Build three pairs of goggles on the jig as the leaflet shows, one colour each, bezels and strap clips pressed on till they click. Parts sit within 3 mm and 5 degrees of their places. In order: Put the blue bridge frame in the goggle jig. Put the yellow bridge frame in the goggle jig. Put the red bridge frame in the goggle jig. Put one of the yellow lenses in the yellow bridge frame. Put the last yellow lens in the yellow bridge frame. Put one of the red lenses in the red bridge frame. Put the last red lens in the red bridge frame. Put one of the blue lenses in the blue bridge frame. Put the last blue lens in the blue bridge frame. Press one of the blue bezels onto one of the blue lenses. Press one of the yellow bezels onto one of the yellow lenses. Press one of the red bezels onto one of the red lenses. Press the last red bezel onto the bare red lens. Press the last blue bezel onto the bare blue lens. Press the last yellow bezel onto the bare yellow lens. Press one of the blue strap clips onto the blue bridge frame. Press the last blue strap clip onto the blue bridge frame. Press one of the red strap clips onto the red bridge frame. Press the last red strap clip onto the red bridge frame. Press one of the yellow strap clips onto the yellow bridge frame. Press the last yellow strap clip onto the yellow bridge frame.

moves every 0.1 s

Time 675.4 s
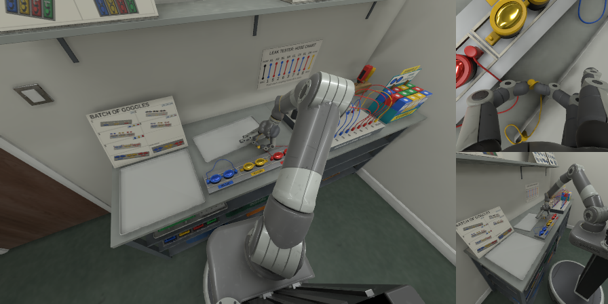C551 R548680408469593483411477539008t500482658i530606672m500514661r470602674e563554340

R496501498494491502500
R497502497495491502500
R497501497495492502500
R497501498494492502500
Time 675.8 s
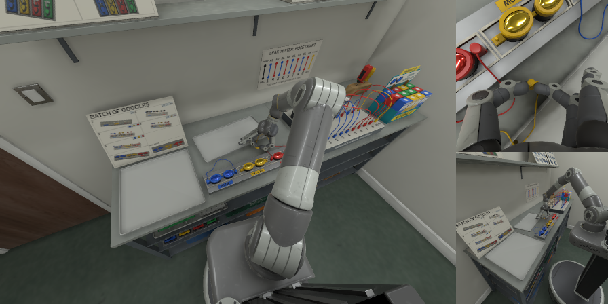C551 R547680406469591471407477528008t500482658i530606672m500514661r470602674e562560345

R497501499494491502500
R497501498494491501500
R497501498494491501500
R497501498494491501500
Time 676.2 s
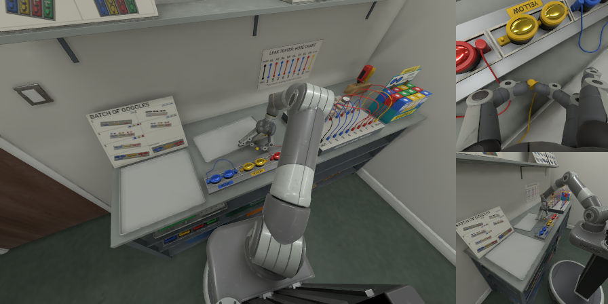C551 R546680405472587459404477517008t500482658i530606672m500514661r470602674e561566350

R497502498494491501500
R497502498494491501500
R498502499494491501500
R498502499494491500500
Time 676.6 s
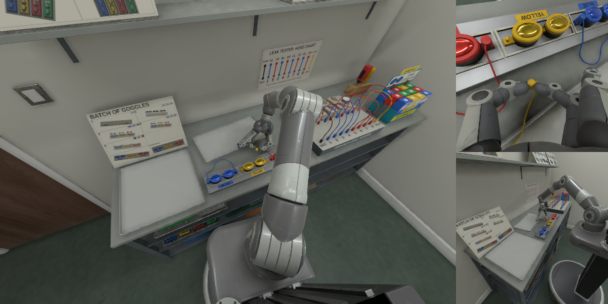C551 R545681404477582448403476505008t500482658i530606672m500514661r470602674e558573354

R497502499494491500500
R497502499494491500500
R498503499494491500500
R498503499494491500500
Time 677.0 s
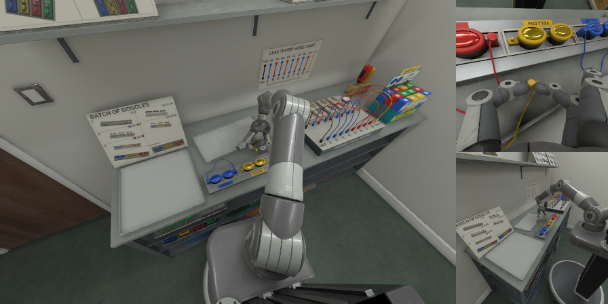C551 R544682404485577438403476494008t500482658i530606672m500514661r470602674e554581359

R498503499494491499500
R497503499494491499500
R498502500494491499500
R499502500494491499500
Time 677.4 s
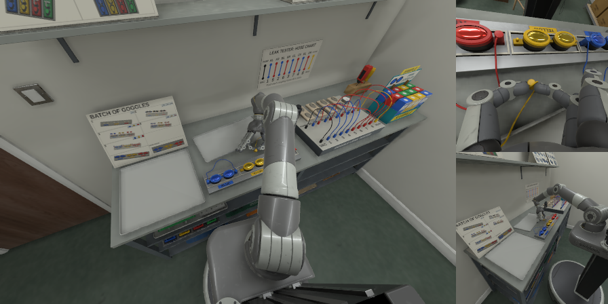C551 R544683403495571430405476482008t500482658i530606672m500514661r470602674e548589363

R498503500494491499500
R499502500495493498500
R499501500
R500500499499499500500
